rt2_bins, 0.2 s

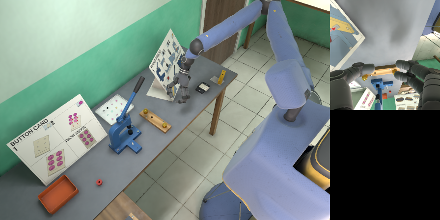R 667 -5 94, -9 49 -87, -99 4 13, 46, tips 0 -35 159, 15 34 160, -15 34 160. Camera -38 702 1238, 47 -41 -78, -69 -73 -3

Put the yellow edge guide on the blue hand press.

0 127 90 126 118 126 139 177 128 128 128 128 128 128 128 128 128
